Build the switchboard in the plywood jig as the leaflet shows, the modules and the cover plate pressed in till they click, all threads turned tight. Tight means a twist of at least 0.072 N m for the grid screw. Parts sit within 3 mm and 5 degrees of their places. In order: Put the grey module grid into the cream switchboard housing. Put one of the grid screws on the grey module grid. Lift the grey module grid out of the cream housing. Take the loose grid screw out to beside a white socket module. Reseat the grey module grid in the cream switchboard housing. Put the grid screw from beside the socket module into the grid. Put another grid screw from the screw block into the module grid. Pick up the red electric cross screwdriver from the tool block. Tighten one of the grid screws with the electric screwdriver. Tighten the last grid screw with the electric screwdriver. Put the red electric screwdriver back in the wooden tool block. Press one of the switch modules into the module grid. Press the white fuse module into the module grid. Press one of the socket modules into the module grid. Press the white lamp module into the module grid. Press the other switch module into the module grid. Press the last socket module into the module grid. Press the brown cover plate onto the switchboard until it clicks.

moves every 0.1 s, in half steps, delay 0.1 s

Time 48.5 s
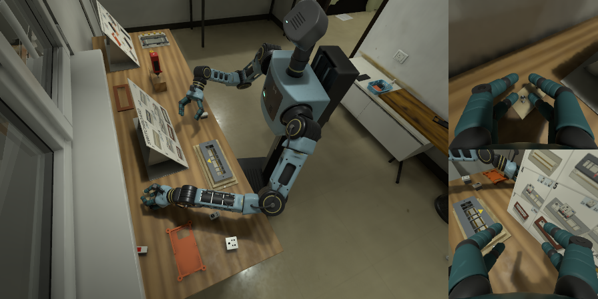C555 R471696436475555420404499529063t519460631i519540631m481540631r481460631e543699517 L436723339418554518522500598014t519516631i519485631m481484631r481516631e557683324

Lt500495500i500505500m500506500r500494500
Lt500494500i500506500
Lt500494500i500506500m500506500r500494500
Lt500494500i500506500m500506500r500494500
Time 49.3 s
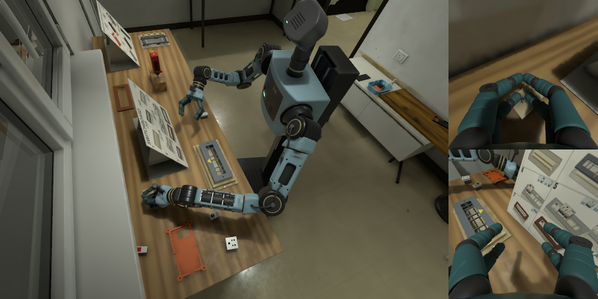C555 R471696436475555420404499529063t519460631i519540631m481540631r481460631e543699517 L436723339418554518522500598000t519506632i519493632m481489632r481511632e557683324

L502492500t500497499i500504498m500505498r500495498
L502490500
hold
hold
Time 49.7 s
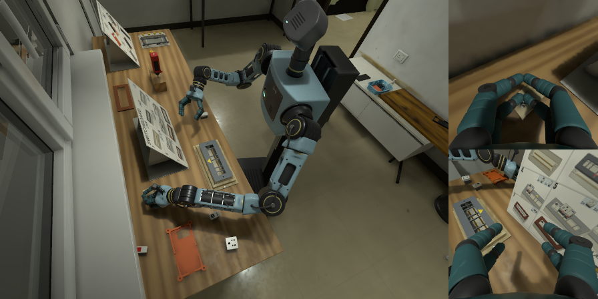C555 R471696436475555420404499529063t519460631i519540631m481540631r481460631e543699517 L436722339418554518522500598000t519506630i519493630m481494630r481507630e557683323

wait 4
Lt500499499i500503498m500502499r500498499
Lt500505500i500497500m500496500r500504500
Lt500511501i500490501m500490501r500510501
Lt500512501i500488501m500488501r500512501
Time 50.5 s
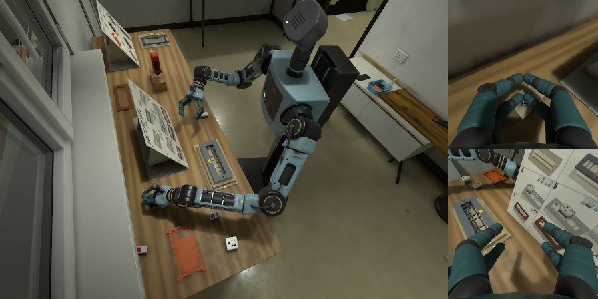C555 R471696436475555420404499529063t519460631i519540631m481540631r481460631e543699517 L436722339418554518522500598000t519509630i519492630m481492630r481508630e557683323

hold
hold
Lr500502500
hold
hold
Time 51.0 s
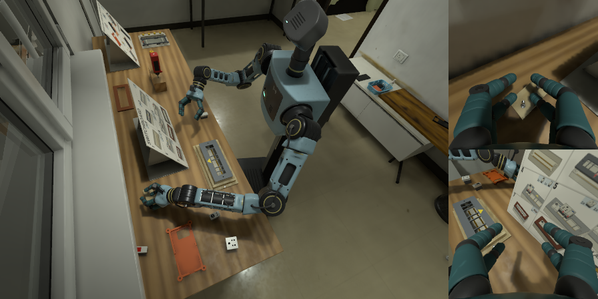C555 R471696436475555420404499529063t519460631i519540631m481540631r481460631e543699517 L436722339418554518522500598022t519519631i519481631m481481631r481519631e557683323

hold
L508490499500506498500t500497499i500504499m500504499r500496499
L514484498499510496500t500494498i500509497m500509497r500491497
L517478496499514496500t500498499i500503499m500503499r500497499
L516480498499514496500t500496499i500507498m500506498r500494498
L512484500t500502501i500496501m500496501r500503501
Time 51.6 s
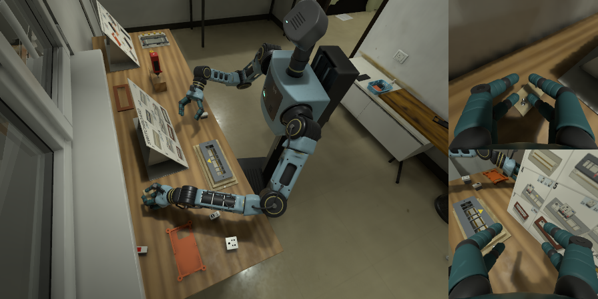C555 R471696436475555420404499529063t519460631i519540631m481540631r481460631e543699517 L437720339420556521526500597012t519515630i519487630m481487629r481514629e558681321

hold
Lm500496502r500504502
hold
hold
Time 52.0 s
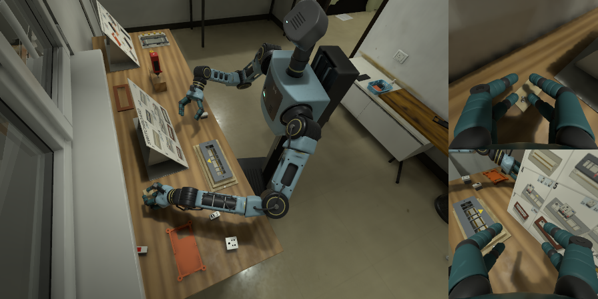C555 R471696436475555420404499529063t519460631i519540631m481540631r481460631e543699517 L439719339421557525530500595017t519517631i519484630m481483631r481516631e558679320

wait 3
L502510502
L502520502
L502526502
L502524500
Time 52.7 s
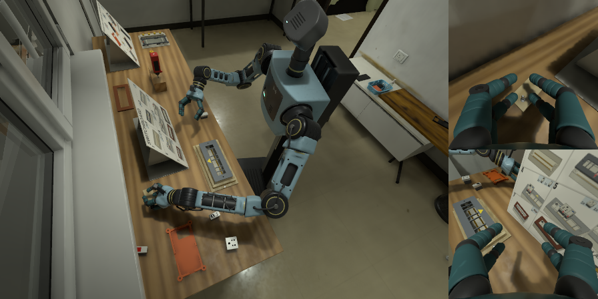C555 R471696436475555420404499529063t519460631i519540631m481540631r481460631e543699517 L439721339421557525530500595018t519517631i519483631m481483631r481517631e558680320

L502516500
hold
L502502502
hold
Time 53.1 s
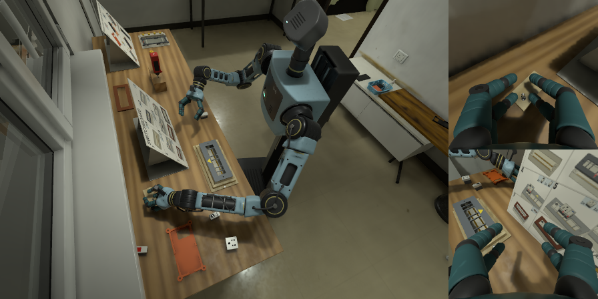C555 R471696436475555420404499529063t519460631i519540631m481540631r481460631e543699517 L439723339421557525530500595018t519517631i519483631m481483631r481517631e558681321

hold
Lt500495500i500504500m500505500r500495500
hold
Lm500505500r500495500
Lt500495500i500504501m500506500r500494500
Lt500495501i500504501m500506500r500494500
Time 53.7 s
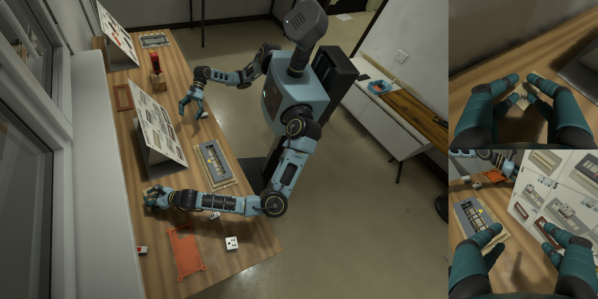C555 R471696437475555420404499529063t519460631i519540631m481540631r481460631e543699517 L439723339421557525530500595010t519513631i519486631m481486631r481514631e558681321

Lt500495500i500504500m500506499r500494499
Lt500495500i500505500m500507500r500496500
Lt500496499i500506499m500502499r500499499
Lt500497500i500505500m500501499
